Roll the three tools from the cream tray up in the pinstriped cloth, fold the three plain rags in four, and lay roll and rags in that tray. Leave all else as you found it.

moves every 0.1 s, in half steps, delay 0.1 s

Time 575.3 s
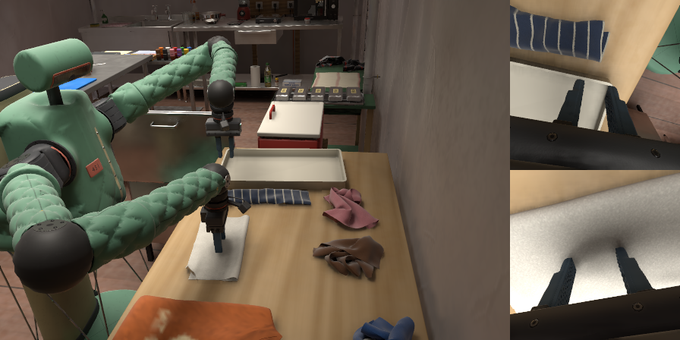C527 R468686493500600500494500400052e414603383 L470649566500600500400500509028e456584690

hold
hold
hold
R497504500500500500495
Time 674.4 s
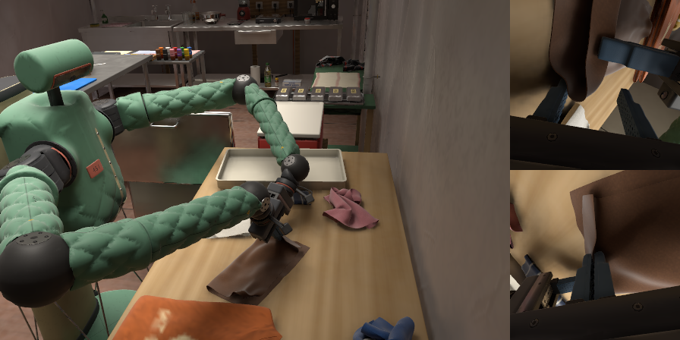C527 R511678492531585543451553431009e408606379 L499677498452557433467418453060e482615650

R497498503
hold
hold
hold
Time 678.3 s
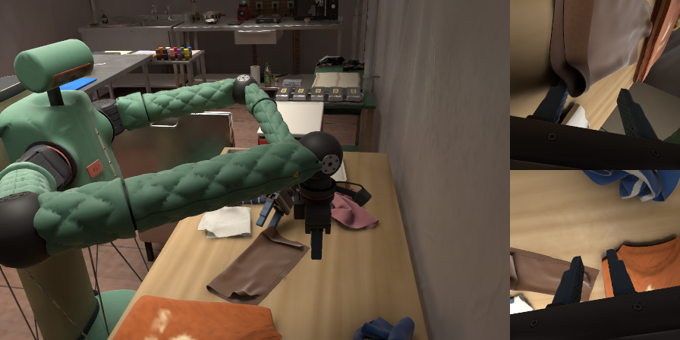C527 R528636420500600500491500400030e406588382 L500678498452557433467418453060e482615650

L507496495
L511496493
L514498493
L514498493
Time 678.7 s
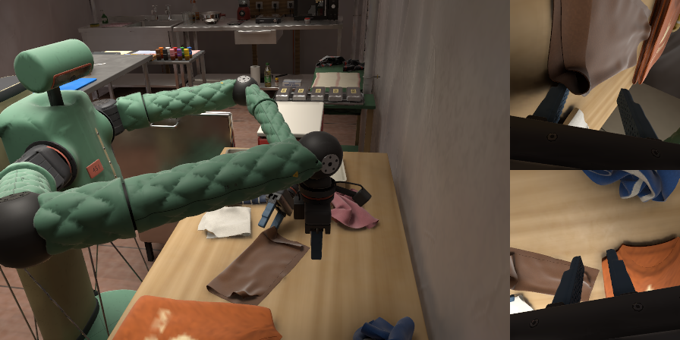C527 R528636420500600500491500400030e406588382 L502677496452557433467418453060e483615647

L512498492500500497500
L513496490
L513496490
L512498492
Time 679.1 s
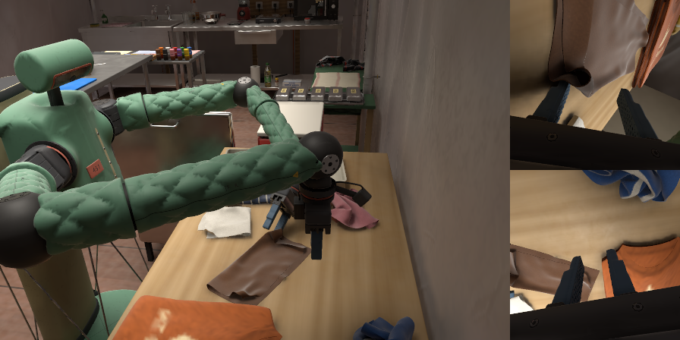C527 R528636420500600500491500400030e406588382 L505678494453558433466418453060e483616644

L514498493
L514496493
L512496492
L511496493
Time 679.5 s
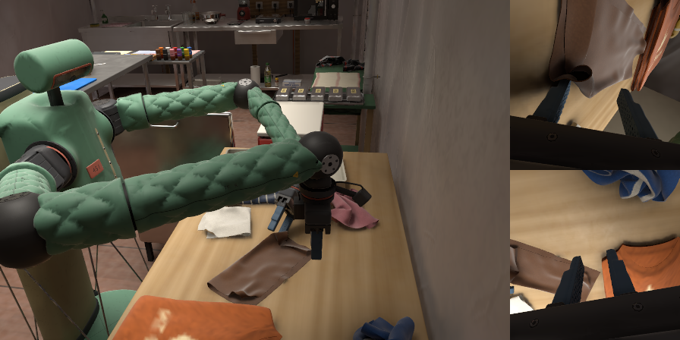C527 R528636420500600500491500400030e406588382 L508678492453557433466418453060e484617642

L509498495
L505498497
L503498500
L502496501
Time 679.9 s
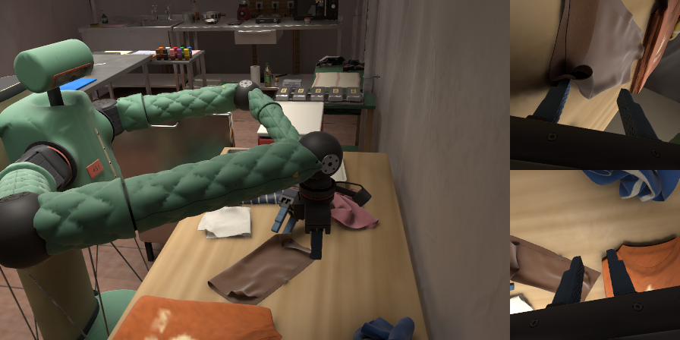C527 R528636420500600500491500400030e406588382 L511678490453557433466418453060e484617640

hold
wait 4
L499498504
hold
hold
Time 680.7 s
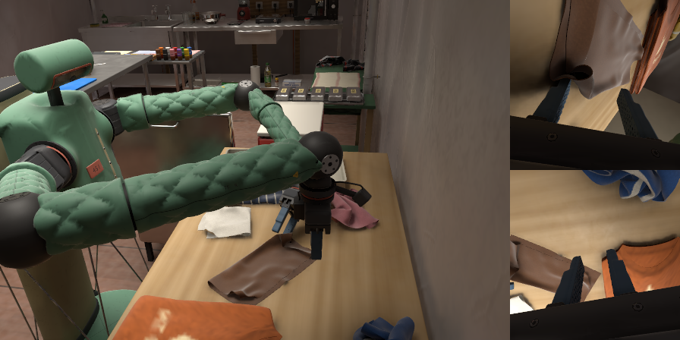C527 R528636420500600500491500400030e406588382 L511678491453558433466418453060e484617640

hold
L497496503
L495496503
L493496505
L489496507
L486496507
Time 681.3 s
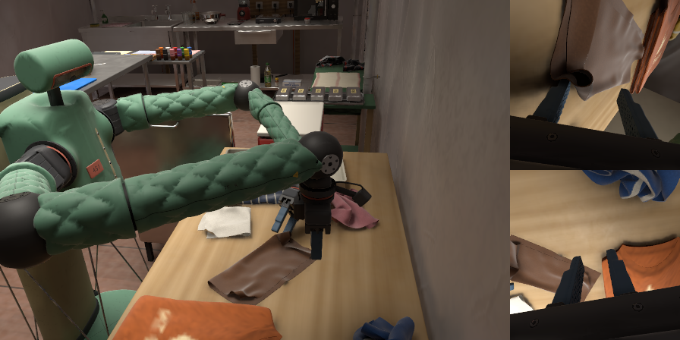C527 R528636420500600500491500400030e406588382 L510678491453558433466418453060e484617641

L485496508
L486496507
L489496507
L491496505
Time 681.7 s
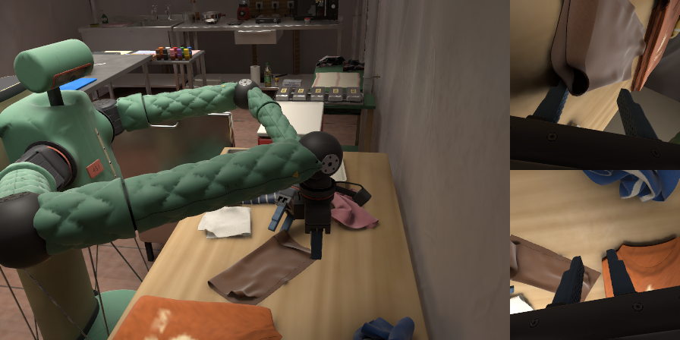C527 R527636420500600500491500400030e406588382 L508678492453558433466418453060e484617643

hold
hold
L497496503
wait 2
L501502506500500500485
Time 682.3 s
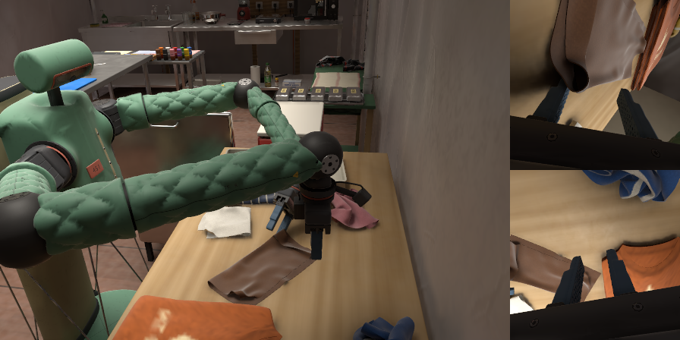C527 R528636420500600500491500400030e406588382 L507678493453558433466418453060e484616644

L502506507500500500470
L505508507
L507508504500500500461
L507504501
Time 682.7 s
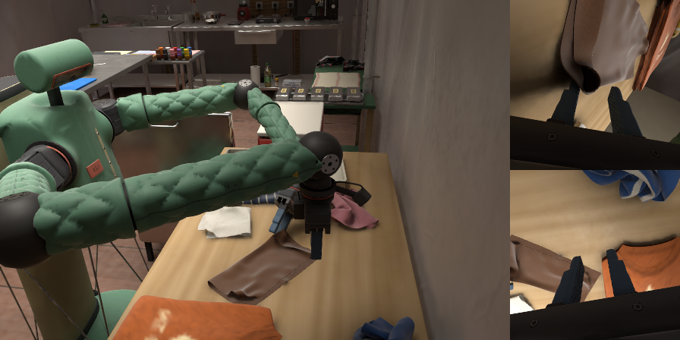C527 R528636420500600500491500400030e406588382 L508680494453557433467418453019e484618644

L507500498
L503498500
hold
L499496502500500500491
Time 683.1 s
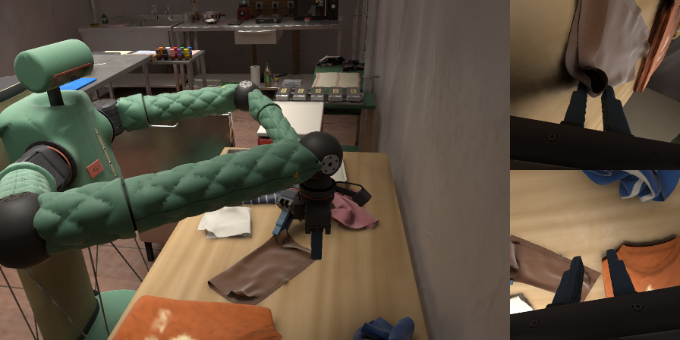C527 R528636420500600500491500400030e406588382 L509680493453557433467418453019e484619643

hold
hold
L499498502500500500494
L499498502500500500494
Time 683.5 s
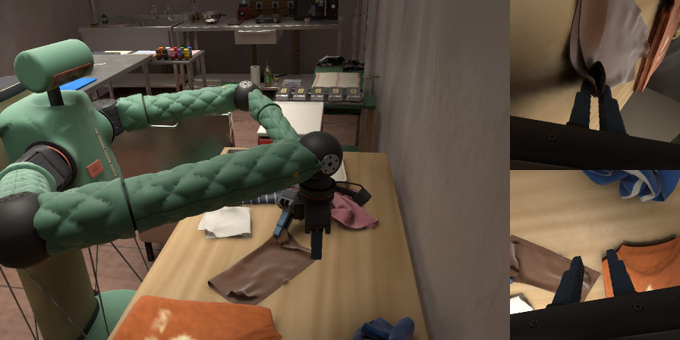C527 R528636420500600500491500400030e406588382 L510680493452558433467418453003e484619643

hold
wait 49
L497488500500502497500
L494478501504504495500e504484477
L493462499508504491500e502458473
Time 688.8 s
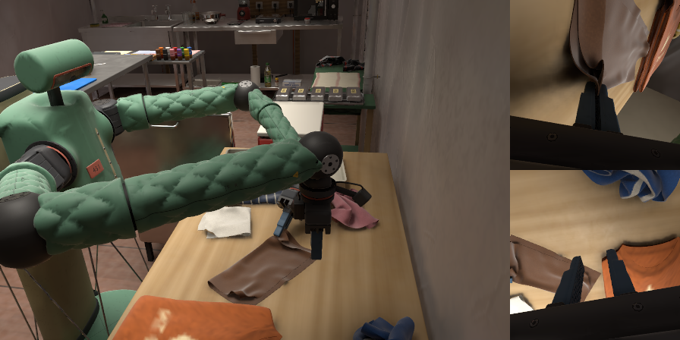C527 R528636420500600500491500400030e406588382 L509679493452559435465419453003e484616642

L493448496510506488500
L491434495514508483500
L492430494515510482500
L493426489514514480500
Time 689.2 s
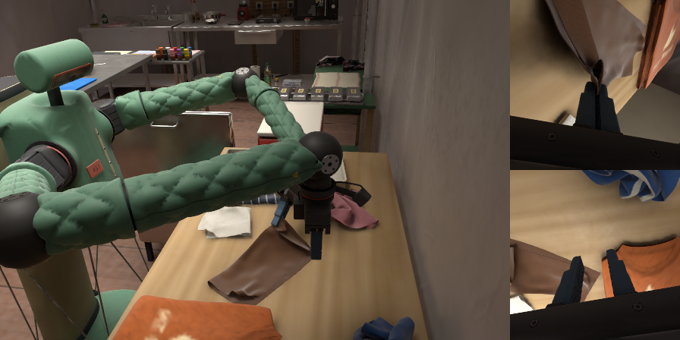C527 R527636420500600500491500400030e406588382 L508666492456570443453428448003e482600637

L496426486512516476500
L498426483509518474500
L497426479505520473500e489444447
L498428477505520473500
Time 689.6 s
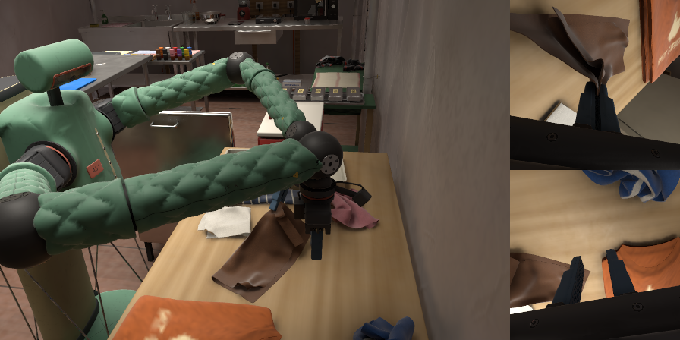C527 R528636420500600500491500400030e406588382 L508653488462580453437441450003e480588631

L498430477505520473500
L499426479503520471500
L500428484505520473500
L501428493502522473500
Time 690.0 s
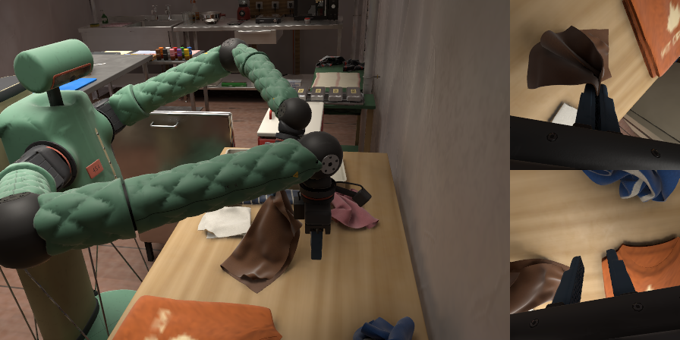C527 R528636420500600500491500400030e406588382 L508636483475589461418459461003e475572622

L503426497501524474500
L509426502498524477500e489476478
L512422502495526478500
L517424501495526478500
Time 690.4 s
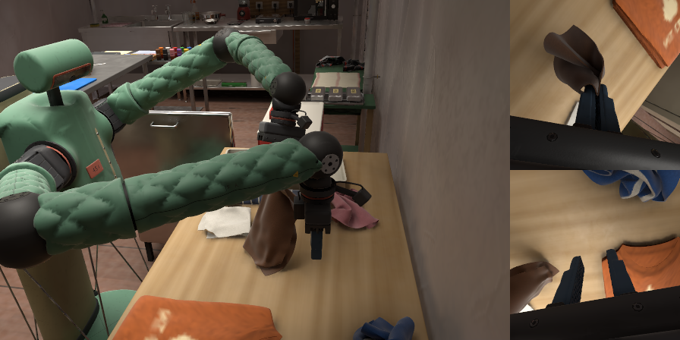C527 R528636420500600500491500400030e406588382 L510621482484592464406475478003e471564621

L523422501495526478500
L527426499497524479500
L528424500497526479500
L528430500497524479500e496494471
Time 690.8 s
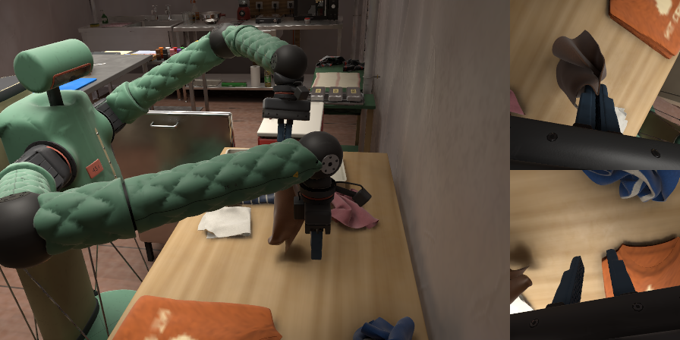C527 R528636420500600500491500400030e406588382 L516605481492593464401490497003e469561618

L524440499497520482500
L516454500497514487500
L509472502498508493500
L505486504
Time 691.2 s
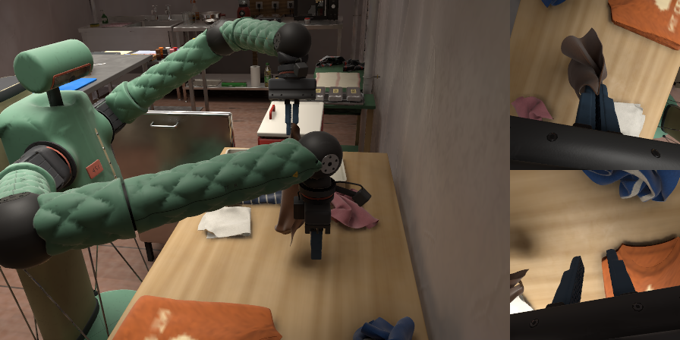C527 R527636420500600500491500400030e406588382 L520595481496593463400500509003e468558617

hold
hold
hold
hold
